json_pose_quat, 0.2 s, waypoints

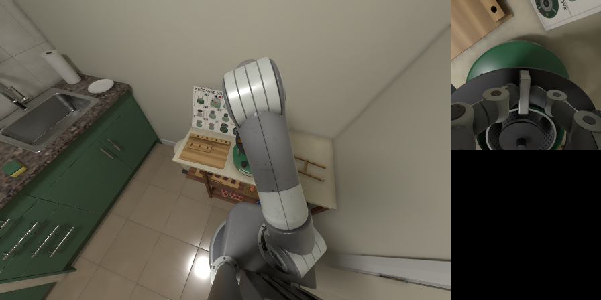R 609 187 1051, 6 -3 -100, 79 -61 6, 7, tips 0 -18 175, 30 95 176, 0 12 177, -30 94 176. Base. Camera 8 173 1708, 53 12 -84, 23 -97 0
{"arm": {"position": [0.609, 0.187, 1.051], "rotation": [0.025, 0.896, 0.443, 0.021], "gripper": 0.007, "thumb": [0.000, -0.018, 0.175], "index": [0.030, 0.095, 0.176], "middle": [0.000, 0.012, 0.177], "ring": [-0.030, 0.094, 0.176]}, "base": [0.000, 0.000, 0.000]}

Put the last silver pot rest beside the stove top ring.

{"arm": {"gripper": 0.008, "thumb": [0.000, -0.020, 0.175], "index": [0.030, 0.096, 0.176], "middle": [0.000, 0.013, 0.177]}}
